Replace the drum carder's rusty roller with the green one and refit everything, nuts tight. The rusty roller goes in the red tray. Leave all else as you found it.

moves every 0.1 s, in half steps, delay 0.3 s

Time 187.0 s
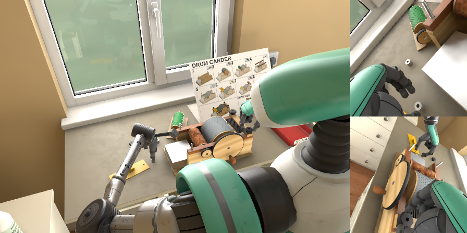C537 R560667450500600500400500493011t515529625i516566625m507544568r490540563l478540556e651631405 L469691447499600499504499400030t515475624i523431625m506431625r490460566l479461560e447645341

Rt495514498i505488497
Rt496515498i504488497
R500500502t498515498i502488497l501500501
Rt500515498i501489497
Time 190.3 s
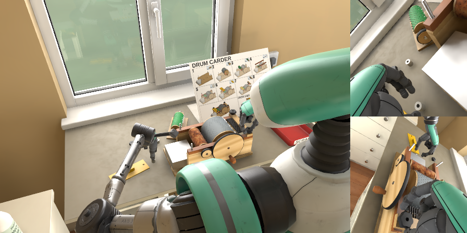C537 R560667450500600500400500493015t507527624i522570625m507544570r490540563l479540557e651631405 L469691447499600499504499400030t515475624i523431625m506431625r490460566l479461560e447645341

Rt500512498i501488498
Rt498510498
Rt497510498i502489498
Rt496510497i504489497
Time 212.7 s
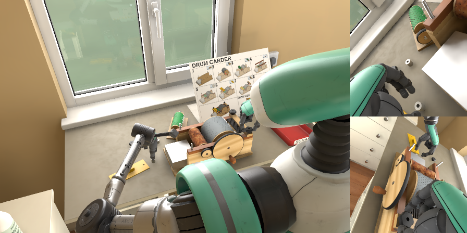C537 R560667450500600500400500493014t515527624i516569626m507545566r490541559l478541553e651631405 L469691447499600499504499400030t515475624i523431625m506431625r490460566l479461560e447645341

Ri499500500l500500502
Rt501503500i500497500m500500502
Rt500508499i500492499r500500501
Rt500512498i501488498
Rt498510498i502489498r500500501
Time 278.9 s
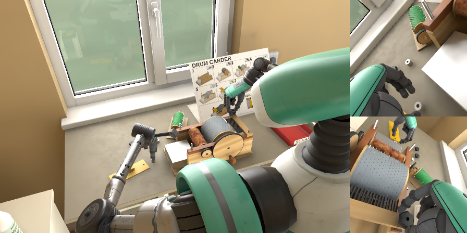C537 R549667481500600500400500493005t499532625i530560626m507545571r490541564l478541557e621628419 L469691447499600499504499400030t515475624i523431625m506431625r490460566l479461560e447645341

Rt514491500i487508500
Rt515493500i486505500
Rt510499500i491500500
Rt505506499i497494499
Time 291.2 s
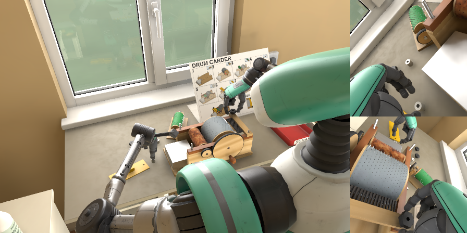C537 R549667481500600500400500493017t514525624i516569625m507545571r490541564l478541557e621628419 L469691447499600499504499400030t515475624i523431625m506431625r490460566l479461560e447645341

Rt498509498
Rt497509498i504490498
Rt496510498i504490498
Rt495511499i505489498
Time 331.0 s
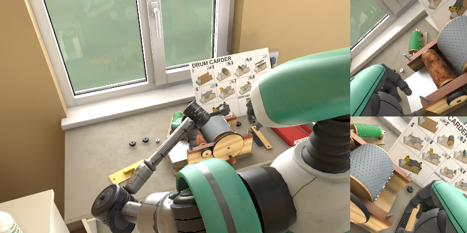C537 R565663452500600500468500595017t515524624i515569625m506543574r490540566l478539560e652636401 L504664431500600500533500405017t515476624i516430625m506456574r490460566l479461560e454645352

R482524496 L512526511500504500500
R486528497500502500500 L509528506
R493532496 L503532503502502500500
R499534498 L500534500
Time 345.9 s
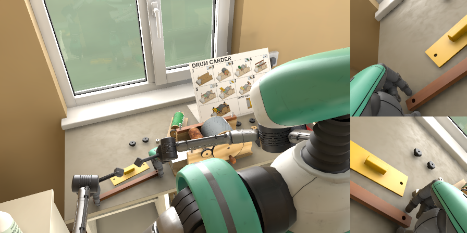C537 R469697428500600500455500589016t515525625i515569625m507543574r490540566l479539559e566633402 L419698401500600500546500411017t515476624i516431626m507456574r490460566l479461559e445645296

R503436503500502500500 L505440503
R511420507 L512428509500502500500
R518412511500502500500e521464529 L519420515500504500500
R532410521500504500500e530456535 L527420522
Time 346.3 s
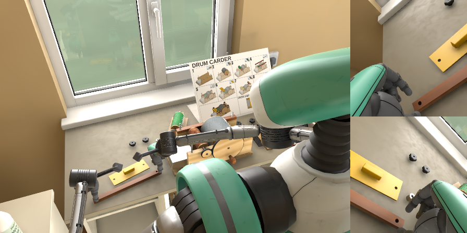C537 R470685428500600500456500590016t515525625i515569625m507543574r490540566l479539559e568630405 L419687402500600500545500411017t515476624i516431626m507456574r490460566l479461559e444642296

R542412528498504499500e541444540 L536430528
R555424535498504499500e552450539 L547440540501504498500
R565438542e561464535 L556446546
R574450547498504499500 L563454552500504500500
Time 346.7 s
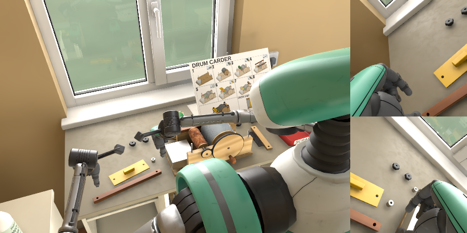C537 R476669432499600500457499590016t515525625i515569625m507543574r490540566l479539559e574620413 L425673406499600500543500410017t515476624i516431626m507456574r490460566l479461559e440637300

R582460551 L569466558500504500500
R585472554498504499500 L573476561
R588482557 L575482562500504500500
R589490555501504498500 L575488562
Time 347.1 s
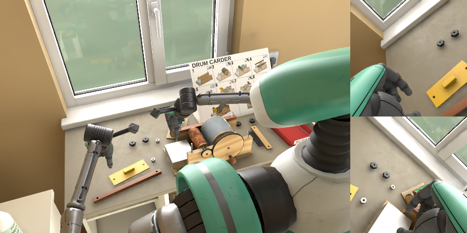C537 R492657442499600500460500592016t515525625i515569625m507543574r490540566l479539559e589615420 L438663417500600500540500408017t515476624i516431626m507456574r490460566l479461559e438638313

R589494555501504498500 L576494564501504498500
R589496555500504500500 L576498564501504498500
R588498557500504500500 L576498562502504501500
R589500555 L576500562502504501500
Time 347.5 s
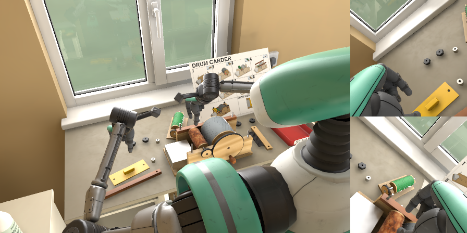C537 R513654456500600500463499593016t515525625i515569625m507543574r490540566l479539559e607615422 L457660433500600499537499407017t515476624i516431626m507456574r490460566l479461559e444644332

R589502555498504499500 L575500562500504500500
R589504555e565496489 L575500562500504500500
R589506555500504500500e559494487 L575500562502504501500
R583512551e554498485 L569502558
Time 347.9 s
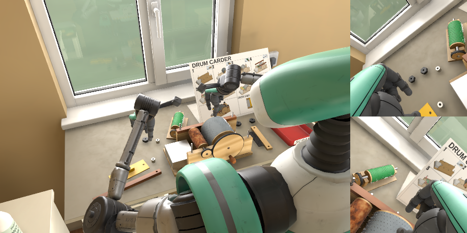C537 R530654467500600500465500594016t515525625i515569625m507543574r490540566l479539559e622616421 L471660445500600499535499406017t515476624i516431626m507456574r490460566l479461559e453646349

R573518544501504498500 L563504552502502501500
R557526534 L551510541
R539526523 L537512531502502499500
R522524512 L522512518
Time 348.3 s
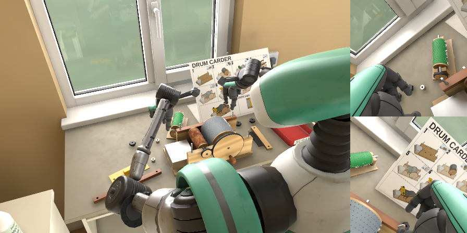C537 R548657479500600500467500594016t515525625i515569625m507543574r490540566l479539559e634616418 L487661458500600499533500406017t515476624i516431626m507456574r490460566l479461559e463645362

R509518505 L510512509500502500500
R500510500 L503508503
R500504500500502500500 L502502501
hold
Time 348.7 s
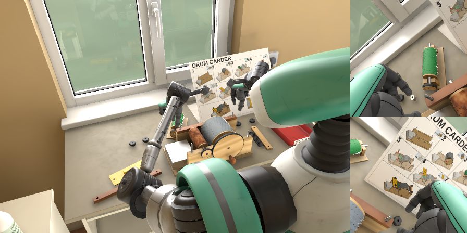C537 R553663483500600500468500595016t515525625i515569625m507543574r490540566l479539559e637617417 L493664463500600500531500405017t515476624i516431626m507456574r490460566l479461559e467645366

hold
R491508495 L509508505
R482516491500502500500 L516518509500502500500
R483524493 L516524510500504500500
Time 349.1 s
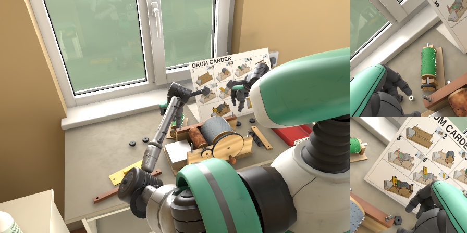C537 R553663483500600500469500595016t515525625i515569625m507543574r490540566l479539559e637618417 L493664463500600500531500405017t515476624i516431626m507456574r490460566l479461559e468645366

R490528497502502501500 L512528508
R495532497500502500500 L507532504
R499534498500502500500 L502534501500502500500
R500526500 L499528498
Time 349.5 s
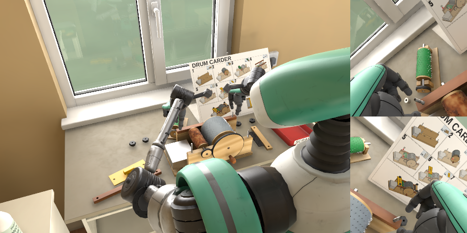C537 R550668482500600500470500595016t515525625i515569625m507543574r490540566l479539559e635620417 L496669465500600500530500405017t515476624i516431626m507456574r490460566l479461559e470646367

R500518500 L498520499
R501508498 L500510500
R501502498
hold
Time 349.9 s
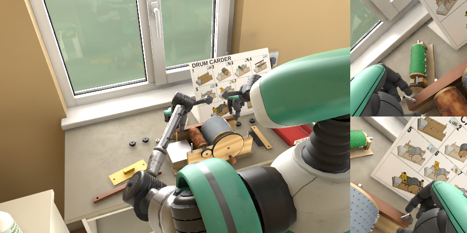C537 R550674481500600500471500596016t515525625i515569625m507543574r490540566l479539559e634622417 L496675465500600499529499404017t515476624i516431626m507456574r490460566l479461559e470649365

hold
Rt500506500i500496500 Lt500495500i499505500
hold
Rt500506500i500496500 Lt500495500i500506500
Rt500505500i500496500 Lt500495500i501506500
Rt500505500i500496500 Lt500496500i501506500
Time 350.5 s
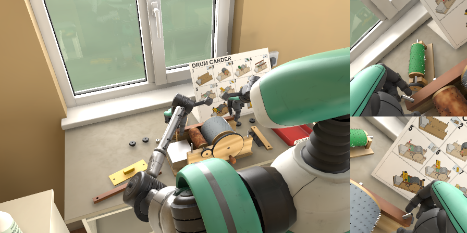C537 R550674481500600500471500596011t515529625i515566625m507543574r490540566l479539559e634623417 L496676465500600500529500404012t515472625i515434626m507456574r490460566l479461559e471649365

Rt500505500i500496500 Lt500495500i501506500
Rt500504499i500497499 Lt500497499i500505499
Rt501511496i502490497m500500498r500500498l500500499 Lt501490497i502512496m500500498r500500498l500500498
Rt502518493i503483494m500500497r500500497l500500497 Lt501483493i503519492m500500497r500500497
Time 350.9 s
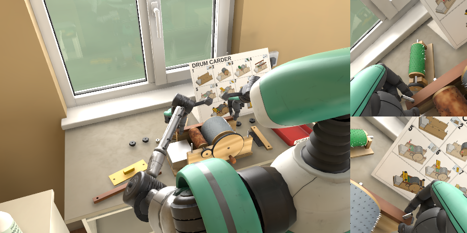C537 R550674481500600500471500596005t515533625i515563626m507543574r490540566l479539559e634623417 L496675465500600500529500404006t515468625i516438627m507456574r490460566l479461559e471649365

Rt502519492i503481493m500500497l501500497 Lt502480493i504521492m500500497r500500497l501500497
Rt502519493i503480493m500500497r500500497 Lt502480493i504521492m500500497r500500497
Rm500500497r500500497l501501498 Lm500500497r500500497l501499497
Rm500500497l500500498 Lm500500497r500500497
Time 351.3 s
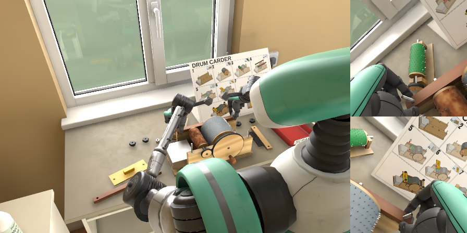C537 R550674481500600500471500596003t515535624i515562625m507543571r490540563l479539557e634623417 L496676465500600500529500404004t515467624i516440626m507456571r490460563l479461557e471649365

Rm500500497r500500497l500500498 Lt500481493i500522491m500500497r500500497l500500498
Rm500500497l500500498 Lm500500497r500499497l500500498
Rm500500497r500501497l500501498
R498498499 L500498500t503481494i504521492m500500497r500499498l500499498
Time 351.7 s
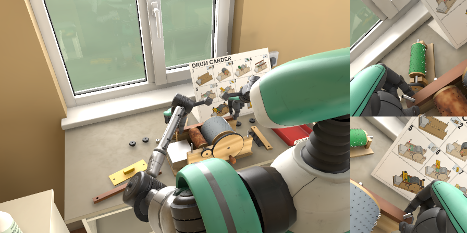C537 R550674481500600500471500596003t515535624i515562625m507543568r491540560l479540554e634623417 L496676465500600500529500404004t516467624i518440626m507456568r490460560l479460554e471649365

R498494499m500501498l500501498 L500494500
R499490498r499501499 L500490500
R501488498 L502488501m500499498r499499499l500499499
R500488500 L502488501
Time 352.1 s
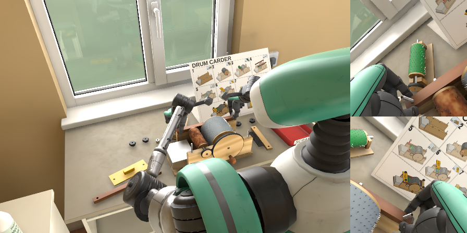C537 R550674481500600500471500596003t515535624i515562625m507544564r491541557l479541552e634622417 L496675465500600500529500404004t515467624i516440626m507456564r490459557l479460552e471649365

R498488499m500501499r500501499l500501500 L502488501
R498488499 L500488500t502480493r500498499
R498488499 L501488498
R499488498 L501488498
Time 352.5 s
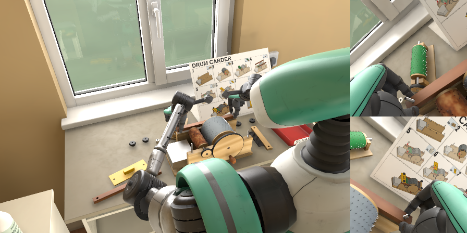C537 R550671481500600500471500596003t515535624i515562625m507545563r490542556l478542551e634622417 L496673465500600500529500404004t515467624i517440626m507455562r490458556l478459551e471648366

R499488498 L502488501
R500490500 L502488501
R500490500 L502488501
R498488499 L502488501
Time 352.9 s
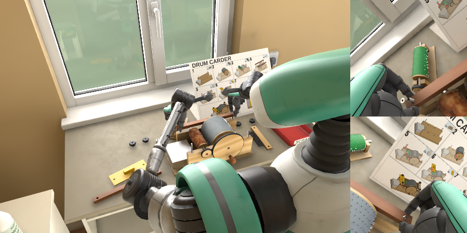C537 R550669481500600500471500596004t515535624i515562625m507545563r490542556l478542551e634621417 L496671465500600500529500404004t515467624i517440626m507455562r490457556l478459551e470647366

R498488499e499488502 L502488501
R498488499 L501488498
R498488499 L502488499
R499488498 L502488501t503480493
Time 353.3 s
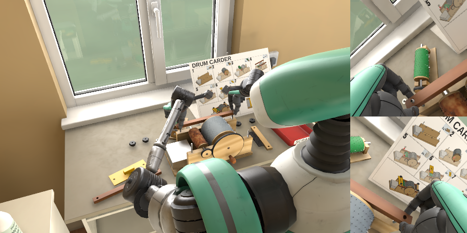C537 R550667481500600500471500596004t514535624i515562625m507545563r490542556l478542551e634620417 L496668465500600500529500404004t515467624i517440626m507455562r490457556l478459551e470646367

R498488499 L502488501
R498488499 L502490499
R498488499 L502488499
R498488499 L502488501
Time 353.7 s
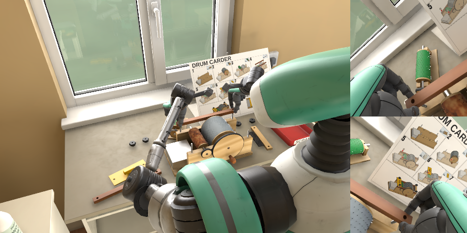C537 R550665481500600500471500596004t514535624i515562625m507545563r490542556l478542551e634618417 L496666465500600500529500404004t515467624i517440626m507455562r490457556l478459551e470645368

R499492498 L502490501
R499496498
hold
Lt504480493
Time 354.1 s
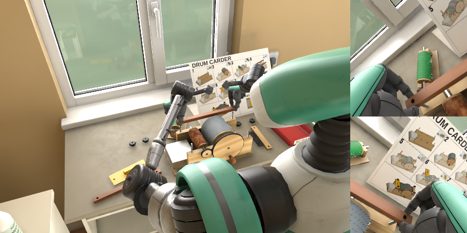C537 R550662481500600500471500596004t514535624i515562625m507545563r490542556l478542551e634618418 L496664465500600500529500404004t515467624i517440626m507455562r490457556l478459551e470644368

Rt504518494r500501500
R498490499 L500490500
R498474499 L502474501
R499456498 L502456499
R497442497 L502444499e494474515
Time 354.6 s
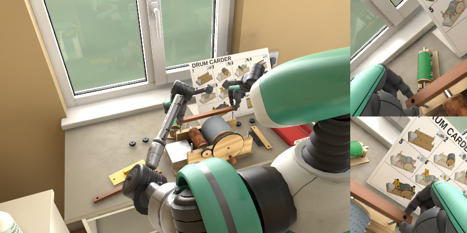C537 R550662481500600500471500596004t515535624i515562625m507545563r490543556l478542551e634617418 L496663465500600500529500404004t516467624i517440626m507455562r490457556l478459551e470644368

R496442499 L502442501
R496456499 L502454501
R498470499499500502500 L502470501
hold
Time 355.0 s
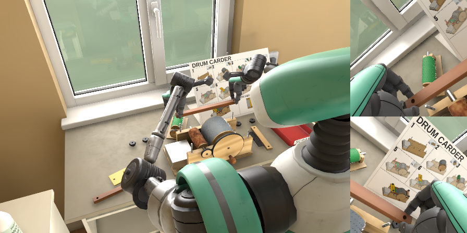C537 R550651481500600501471500596004t515535624i515562625m507545563r490543556l478542551e634614418 L496652465500600500529500404004t516467624i517440626m507455562r490457556l478459551e470639371

hold
hold
B500503500
B500512500
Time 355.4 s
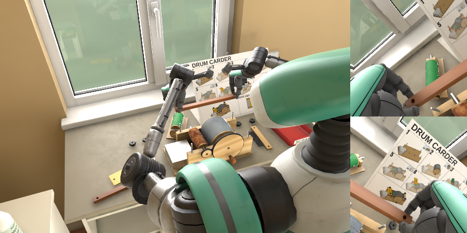C537 R550647481500600500471500596004t515535624i515562625m507545563r490543556l478542551e634613419 L496649465500600500529500404004t516467624i517440626m507455562r490457556l478459551e470638372

B500523499
L493500496 B500534499
B500544500
B499551499
B499555499
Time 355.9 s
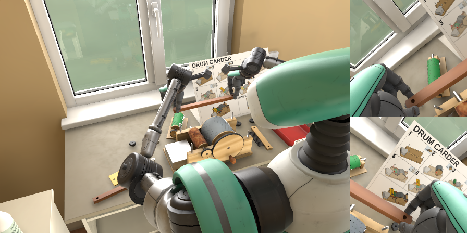C537 R545648480499600500471500596004t515535624i515562625m507545563r490543556l478542551e625613416 L491649463499600499529500404004t516467624i517440626m507455562r490457556l478459551e461638370

B500555499
B500552499
Lt505480493 B500547499
B500539499
